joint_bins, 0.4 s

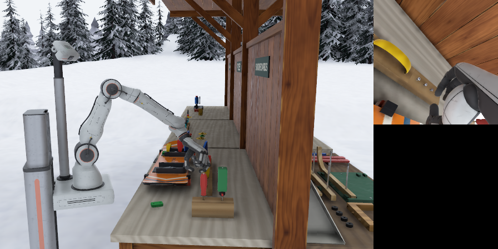R joints -2 17 109 -62 48 47, 633 -92 101, -19 -25 -95, 87 -49 -4, 10, tips 24 44 155, 25 89 157, 9 62 105, -14 57 94, -30 55 85. Torso joints 451. Base. Camera 46 -1780 677, 30 94 -17, 95 -30 0

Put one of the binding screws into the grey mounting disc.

158 142 124 127 79 114 19 128 128 128 128 128 128 128 128 128 128 128 128 128 128 128 128 128 128 128
